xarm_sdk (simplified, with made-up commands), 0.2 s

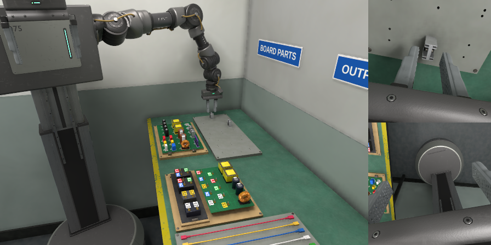R 456 8 486, 0 0 -100, 0 -100 0, 110. L 63 755 56, 0 0 -100, -32 -95 0, 30. Base. Camera 1093 0 564, -79 44 -42, 50 87 -3
right.set_servo_cartesian([456.4, 7.6, 486.1, 180.0, 0.0, 0.0])
right.set_gripper_position(850)
left.set_servo_cartesian([63.0, 754.8, 56.1, -179.9, 0.3, -18.8])
left.set_gripper_position(232)
base.move(0.0, 0.0, 0.0)

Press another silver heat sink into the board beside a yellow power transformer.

right.set_servo_cartesian([456.5, 7.8, 486.0, 179.9, 0.0, 0.0])
left.set_servo_cartesian([64.0, 754.8, 40.7, -179.9, 0.3, -18.8])
base.move(0.1, 0.0, 0.0)
